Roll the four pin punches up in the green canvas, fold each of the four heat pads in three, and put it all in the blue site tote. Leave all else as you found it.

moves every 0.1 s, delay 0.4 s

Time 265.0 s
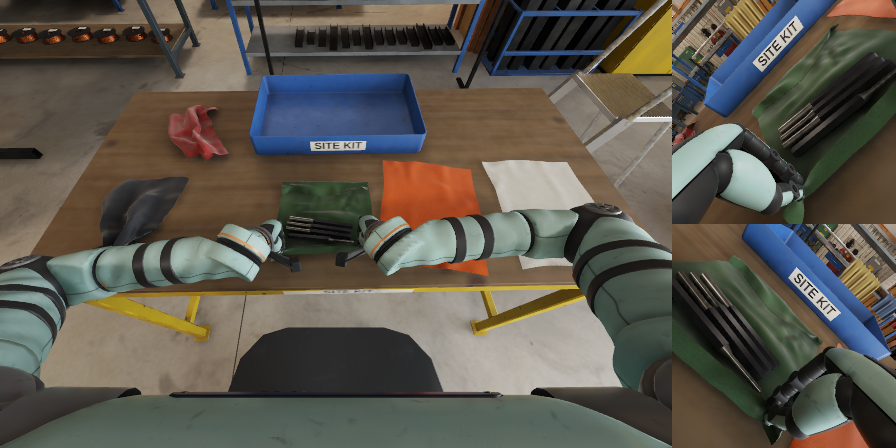C559 R515631317493600498498502600000t513532605i518542605m502539604e593581293 L468629314504600499501499400000t513468604i518459605m504462604e392588277 E500555

R500493507494500500500 L499492508494501500500
R500494507494499500500 L500493508495501500500
R500495507494499500500 L500494508495500500500
R501496506494500499500 L500495508494500500500
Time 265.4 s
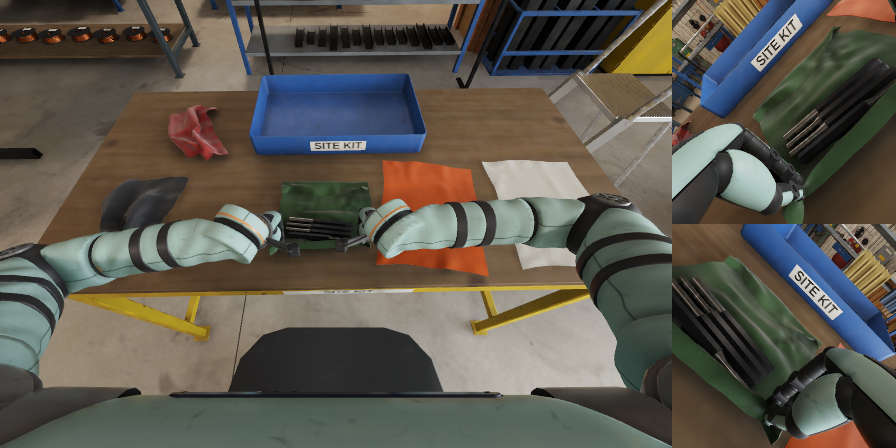C559 R515628319493599491498508600000t513532605i518542605m502539604e593577295 L467626316504600492500492400000t513468604i518459605m504462604e392585280 E500555

R501496506495500500500 L500496509494500500500
R500497506495499500500 L500497509495500500500
R500498506495499500500 L500497509495500500500
R500498506495500500500 L500498509495500500500
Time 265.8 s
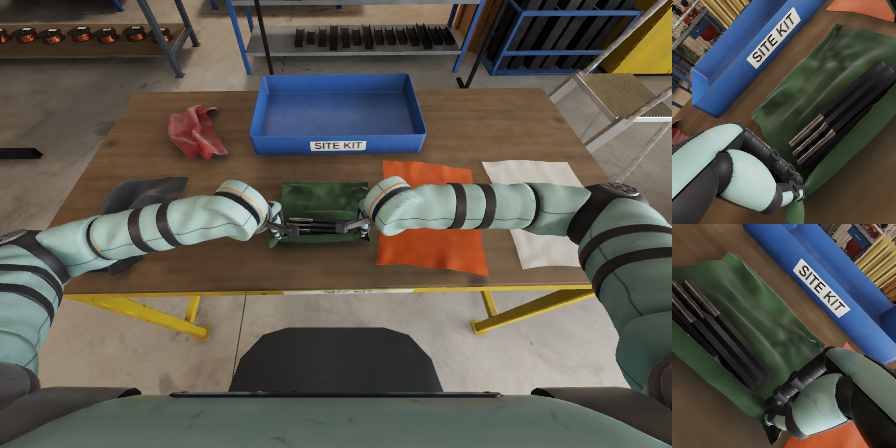C559 R515626322494598482497518598000t513532605i518542605m502539604e593574297 L467624320504598483500483401000t513468604i518460605m504462604e393582284 E500555

R500498506495500500500 L500498509495500500500
R500499506496500500500 L500500509496500500500
R500501506496500500500 L500501509496501500500
R501501506496500500500 L500501509496501500500
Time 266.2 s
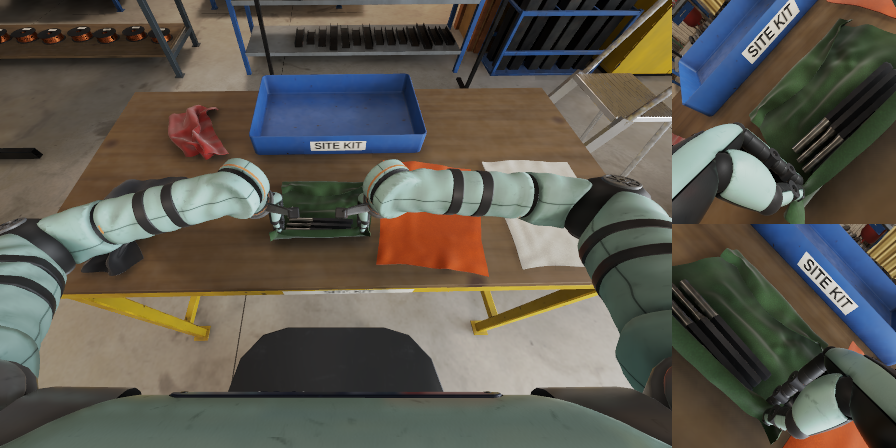C559 R515626325494596474496526596000t513532605i518542605m502539604e592572298 L467623324504597474500474403000t513468604i518460605m504462604e395579287 E500555

R501501506496500500500 L500502508496500499500
R501501506496499500500 L500503507497500500500
R500501506497499500500 L500504507497500500500
R500502505497500500500 L500504507497500500500
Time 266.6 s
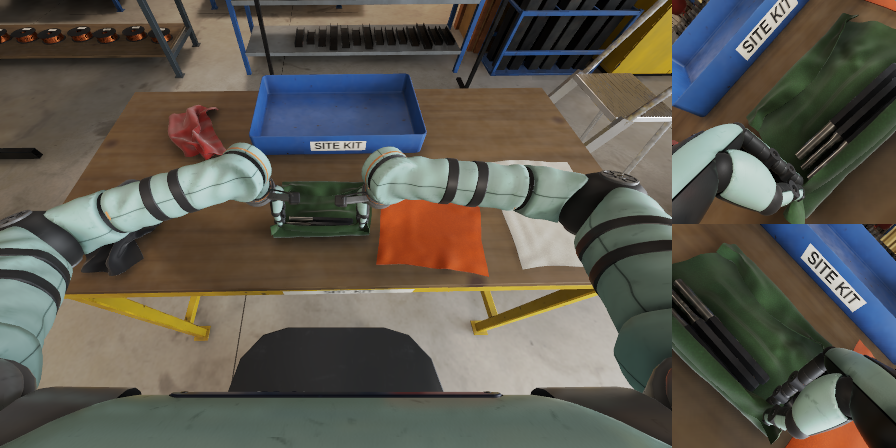C559 R514626328494594467496533594000t513532605i518542605m502539604e590571299 L467624328504594467499467406000t513468604i518460605m504462604e397578289 E500555

R500503505497500500500 L500504507497500500500
R500502505498500500500 L500504506498500500500
R501501504498500500500 L500504504499500500500i497520489
R501501502 L500503502499500500500
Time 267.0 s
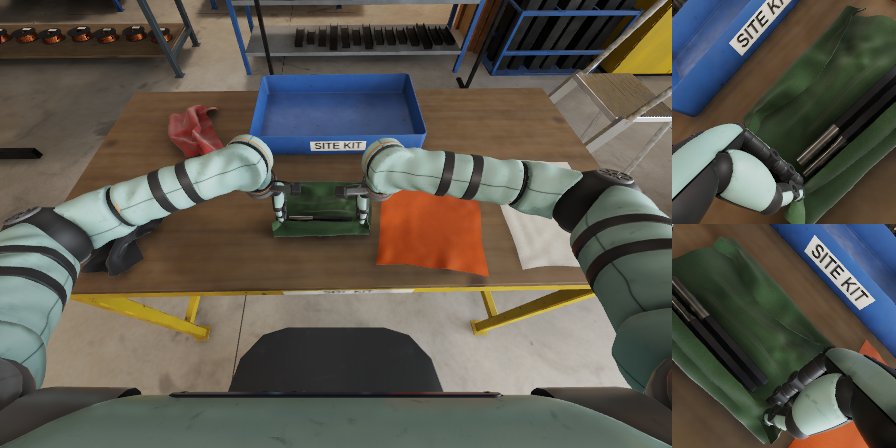C559 R514627331495592461496539592000t513532605i518542605m502539604e589571300 L467626332504592462499462408000t513468604i518460605m504462604e399578291 E500555

R500501501 L500501501499500500500
R500500500500500500500 L500500501t504469484
hold
hold
